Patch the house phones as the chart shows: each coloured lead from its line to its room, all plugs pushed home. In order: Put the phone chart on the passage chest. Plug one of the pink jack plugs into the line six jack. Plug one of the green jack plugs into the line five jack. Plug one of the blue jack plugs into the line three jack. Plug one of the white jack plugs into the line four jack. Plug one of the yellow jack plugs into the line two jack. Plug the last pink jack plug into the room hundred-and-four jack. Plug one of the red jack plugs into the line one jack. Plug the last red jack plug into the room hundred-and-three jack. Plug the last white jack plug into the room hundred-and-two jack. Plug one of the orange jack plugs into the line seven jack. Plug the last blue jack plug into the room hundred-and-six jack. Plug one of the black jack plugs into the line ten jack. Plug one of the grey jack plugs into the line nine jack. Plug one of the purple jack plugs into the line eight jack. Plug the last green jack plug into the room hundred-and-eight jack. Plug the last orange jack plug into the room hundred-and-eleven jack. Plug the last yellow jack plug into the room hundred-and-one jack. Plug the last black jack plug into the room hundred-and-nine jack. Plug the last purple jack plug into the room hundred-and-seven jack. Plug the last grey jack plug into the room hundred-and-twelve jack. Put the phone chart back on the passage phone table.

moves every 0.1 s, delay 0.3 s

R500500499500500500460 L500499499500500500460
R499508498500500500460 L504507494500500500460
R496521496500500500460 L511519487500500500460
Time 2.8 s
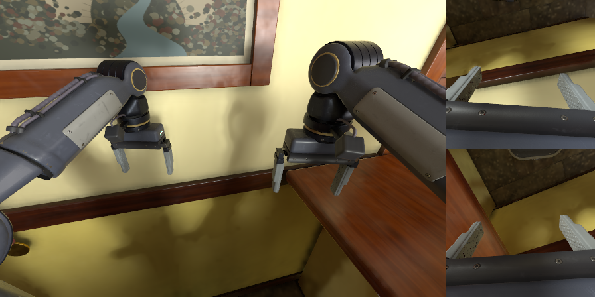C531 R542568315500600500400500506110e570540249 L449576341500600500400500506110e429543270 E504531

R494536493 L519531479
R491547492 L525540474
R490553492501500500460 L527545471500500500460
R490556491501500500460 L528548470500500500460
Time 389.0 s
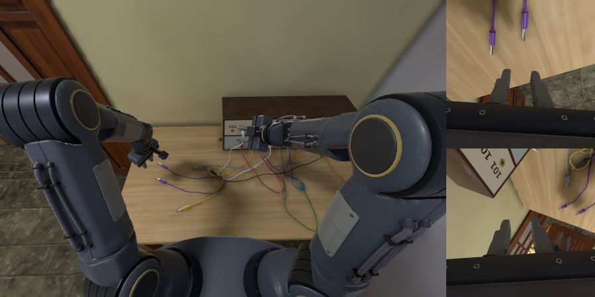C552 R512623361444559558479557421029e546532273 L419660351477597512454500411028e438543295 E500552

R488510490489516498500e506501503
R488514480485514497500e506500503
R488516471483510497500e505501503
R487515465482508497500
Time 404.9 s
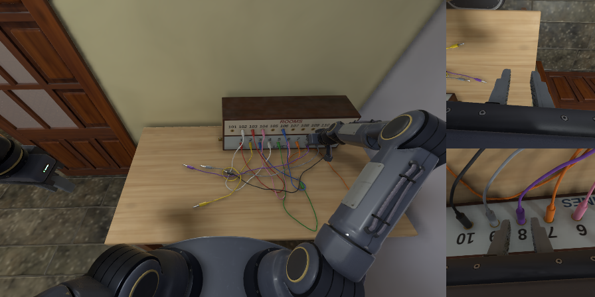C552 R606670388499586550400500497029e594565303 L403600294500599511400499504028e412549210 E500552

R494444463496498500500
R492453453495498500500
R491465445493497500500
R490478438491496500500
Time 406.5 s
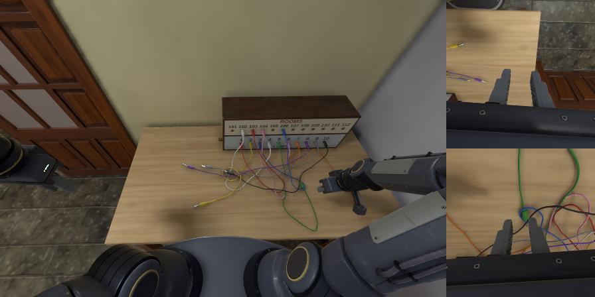C552 R596664322496596526401499485023e587540268 L403600294500599511400500504028e412549210 E500552

hold
hold
R500509504
R499519509
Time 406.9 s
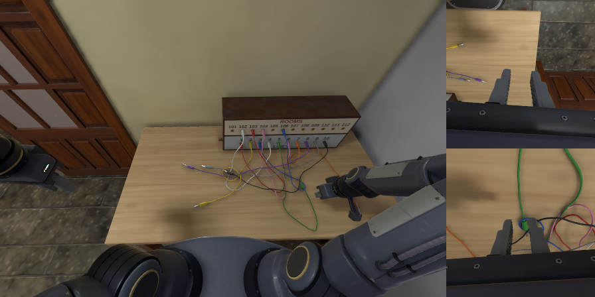C552 R595668320496597526401500485023e589541272 L403600294500599511400499504028e412549210 E500552

R499529513
R499532513
R499530510500499500500
R498526506
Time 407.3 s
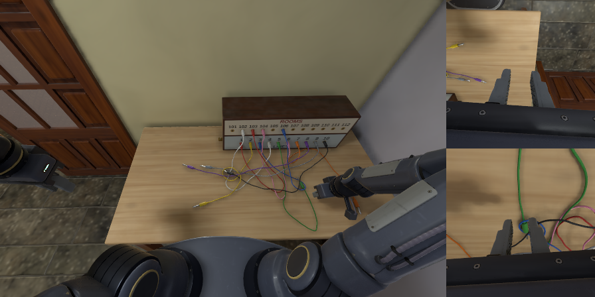C552 R595673323496597526401500485023e591544276 L403600294500599511400500504028e412549210 E500552

R499522502
R500518500
R500510499
R500503499
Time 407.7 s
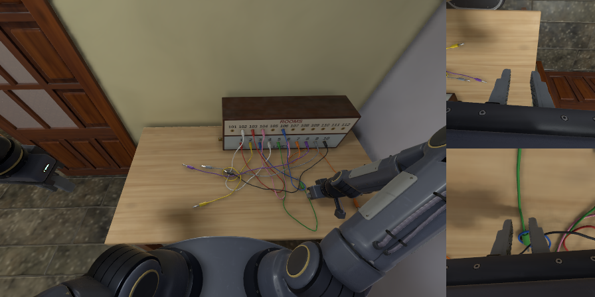C552 R594687326496597525401500485023e597555289 L403600294500599511400500504028e412549210 E500552

hold
hold
hold
R500501500
R500503500
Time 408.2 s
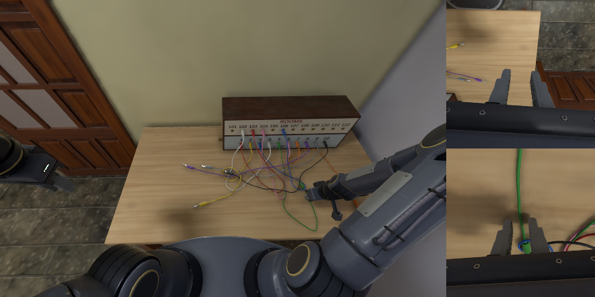C552 R595690326496597525401500485023e599558290 L403600294500599511400499504028e412549210 E500552

R500504499
R500504499
hold
R500501500
hold
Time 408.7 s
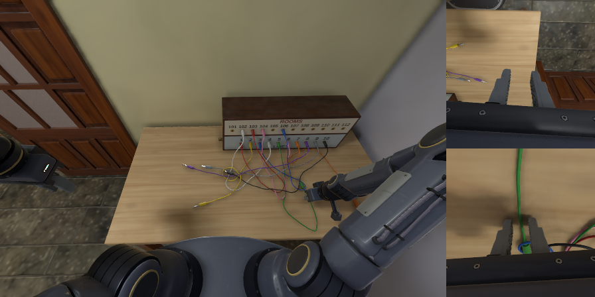C552 R595691326496597525401500485023e600559291 L403600294500599511400499504028e412549210 E500552

hold
hold
hold
R500500499500500500478
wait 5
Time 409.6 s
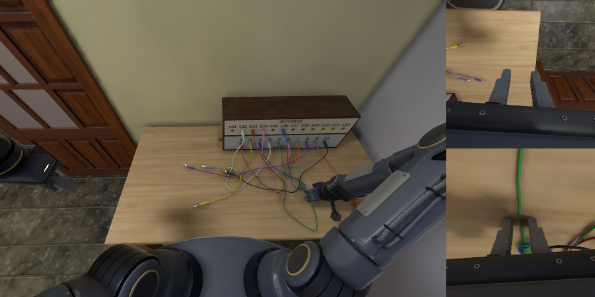C552 R595692327496597525401500485023e600559292 L403600294500599511400499504028e412549210 E500552

hold
hold
R501489496
R502478493
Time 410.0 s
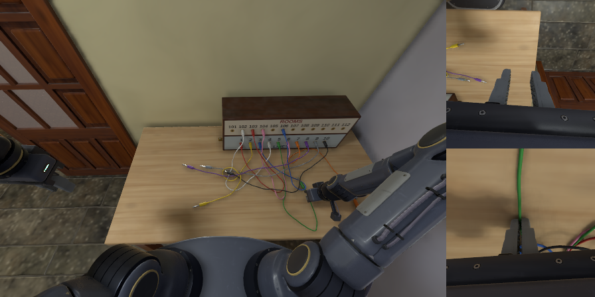C552 R595692327496597525401500485003e600559292 L403600294500599511400499504028e412549210 E500552

R504471491
R505472489
R508474485
R510477483
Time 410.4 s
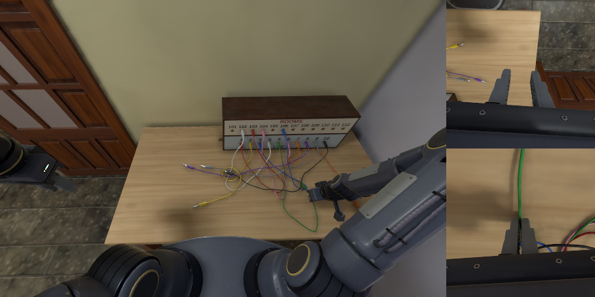C552 R595686325496597525401500485003e599556288 L403600294500599511400499504028e412549210 E500552

R511481481
R511485482
R507492489
hold
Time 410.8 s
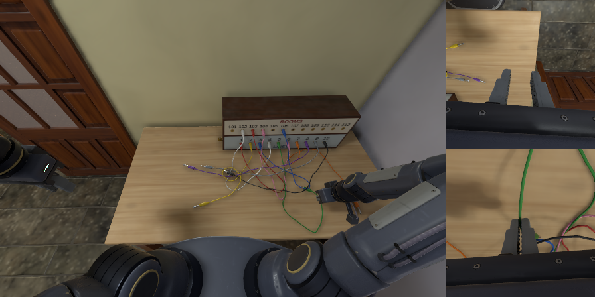C552 R599676319496597526401500485003e596548277 L403600294500599511400499504028e412549210 E500552

hold
hold
hold
hold
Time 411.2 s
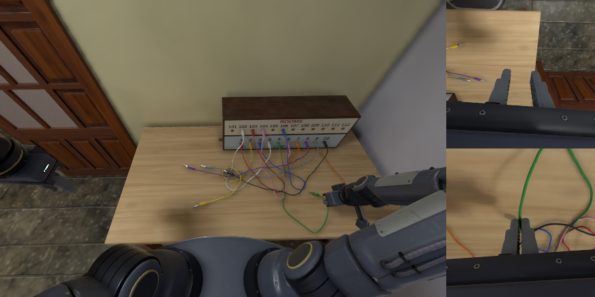C552 R601673315496597525401500485003e595545270 L403600294500599511400499504028e412549210 E500552

hold
hold
hold
hold
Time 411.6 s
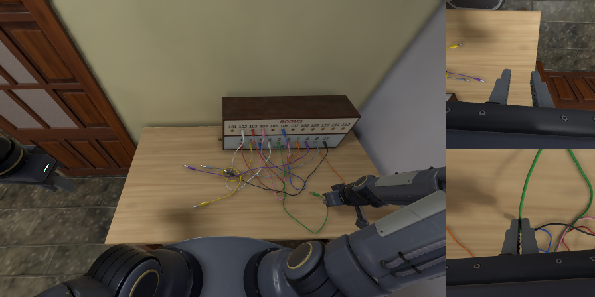C552 R601673315496597525401500485003e595545270 L403600294500599511400499504028e412549210 E500552

hold
hold
hold
R503508493
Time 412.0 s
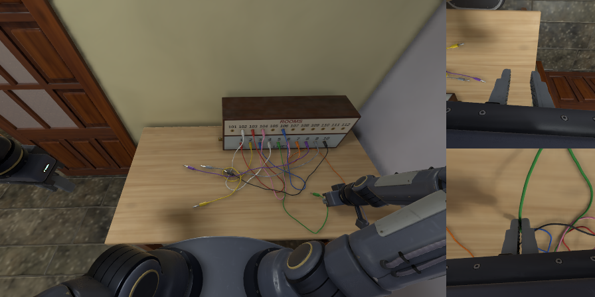C552 R601673315496597525401500485003e595545270 L403600294500599511400499504028e412549210 E500552

R506516488
R507522484
R507521484
R507522483
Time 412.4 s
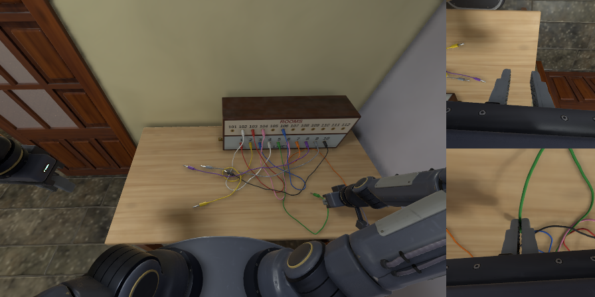C552 R602675314496597525401500484003e596545270 L403600294500599511400500504028e412549210 E500552

R508522483
R508521485
R506517487
R503511491
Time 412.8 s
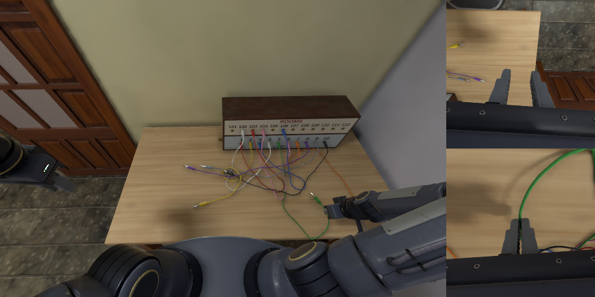C552 R605685307496597525401500484003e605552270 L403600294500599511400500504028e412549210 E500552

hold
hold
R500499500
hold
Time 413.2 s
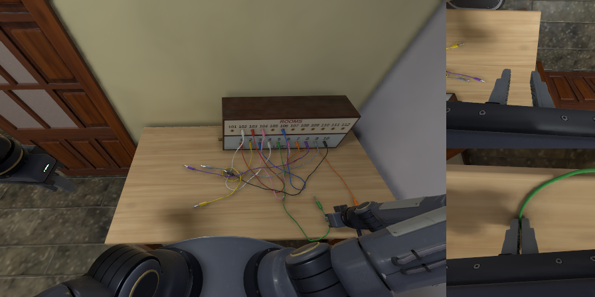C552 R607691303496597526401500485003e612559268 L403600294500599511400499504028e411549210 E500552

R500500500500500501524
hold
R500499500
hold
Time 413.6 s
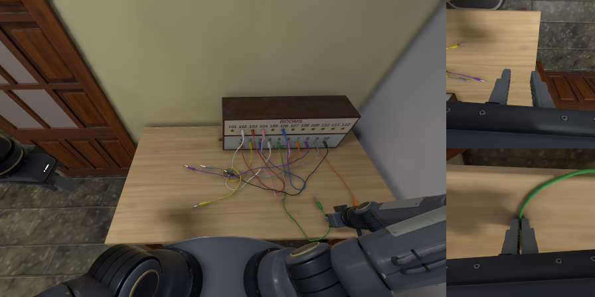C552 R607691303496597525401500485003e612559267 L403600294500599511400499504028e412549210 E500552

hold
hold
R500499499
R500490499
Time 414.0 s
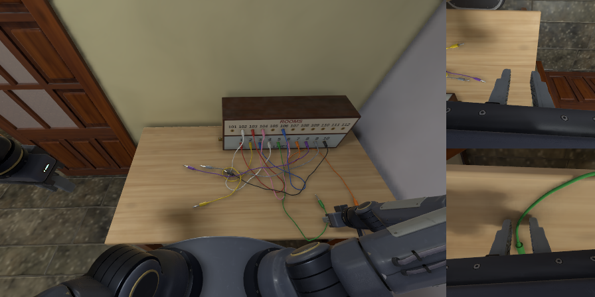C552 R607691303495597525401499485027e612559267 L403600294500599511400499504028e412549210 E500552

R500478500501500500500
R499469504503501500500
R498464508506501501500
R497463516511500502500e485483466
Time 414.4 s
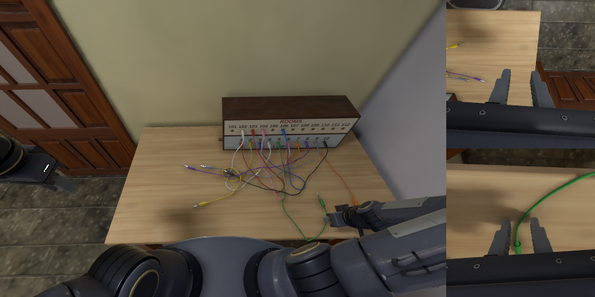C552 R607688303495597525401499484027e611557266 L403600294500599511400499504028e411549210 E500552

R496463521515500502500e490489462
R496469521515500502500e496496466
R498476517513500502500e500500472
R499486511e502503482
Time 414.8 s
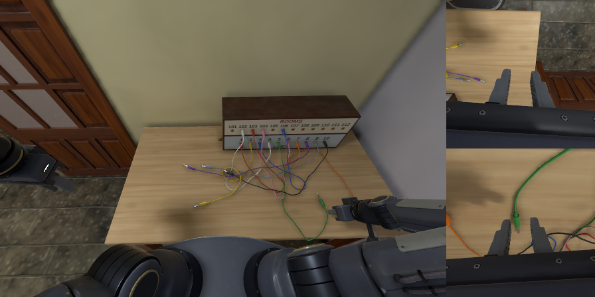C552 R606673308494593536401499485027e604549256 L403600294500599511400499504028e412549210 E500552

Re502503491
R500499502501500500500
R500500501501500500500
hold
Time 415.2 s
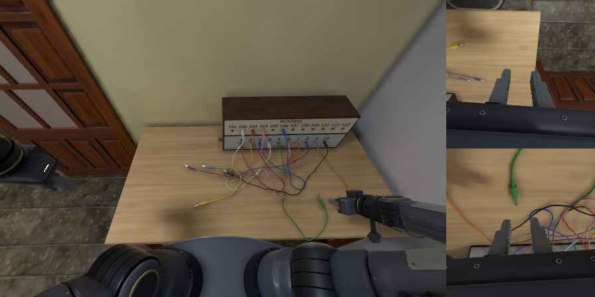C552 R605665314492587549401500485027e602547245 L403600294500599511400499504028e412549210 E500552

hold
R501510504
R502523509
R503534513500501500500
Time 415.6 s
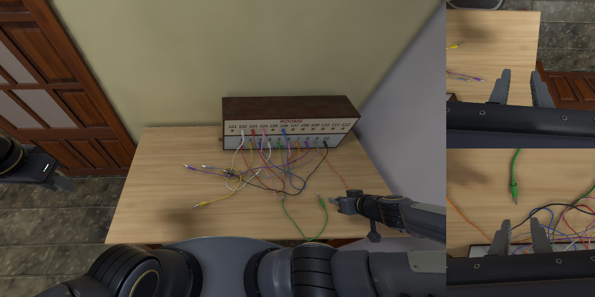C552 R605665314492587550401500485027e603548244 L403600294500599511400499504028e412549210 E500552

R505540515
R504538512500501500500
R502531507
R500525503
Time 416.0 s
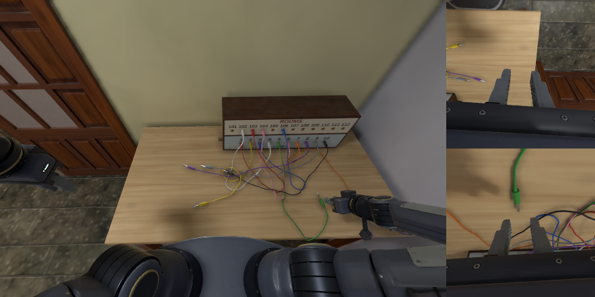C552 R606675318492586550401499486027e611555248 L403600294500599511400500504028e412549210 E500552

R500521501
R499513500
R500505499
R500500499
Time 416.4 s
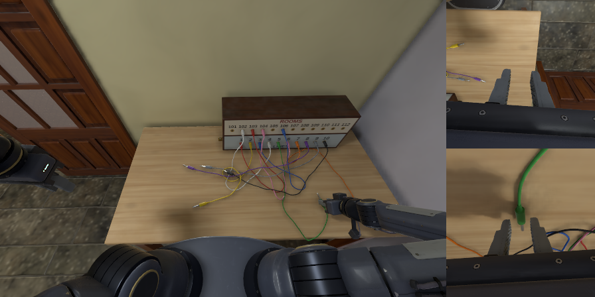C552 R607688321493586550401499486027e621569254 L403600294500599511400499504028e412549210 E500552

R500499499500500500473
hold
hold
hold
hold
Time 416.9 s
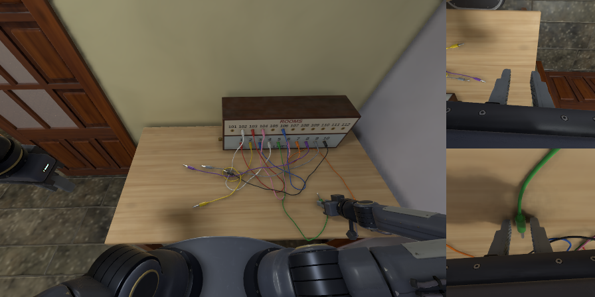C552 R607691321492586550401499486027e624573254 L403600294500599511400499504028e412549210 E500552

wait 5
R499500500
hold
hold
R500486500
R499472501
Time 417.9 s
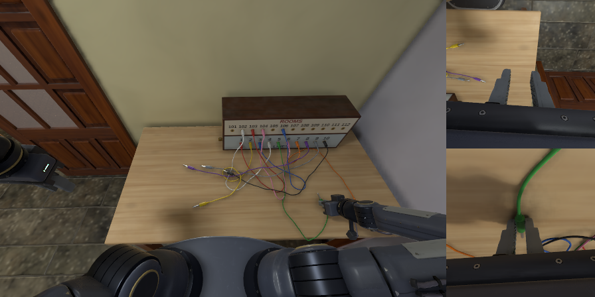C552 R607691321493586550401499486013e624573254 L403600294500599511400499504028e412549210 E500552

R498462506500501499500
R496460513
R493463528500501500500
R490468541500502501500
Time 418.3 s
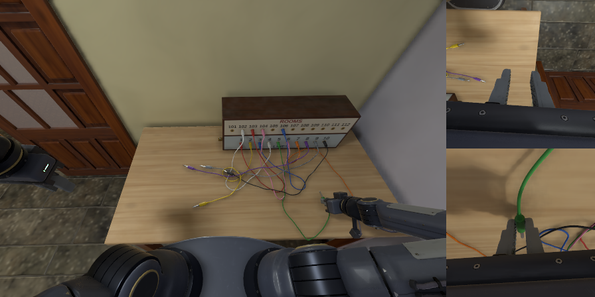C552 R607682322493586550401500487013e618563254 L403600294500599511400499504028e411549210 E500552

R488471550500503500500
R487472553500503500500
R486472554500503500500e469486536
R486473554500503500500
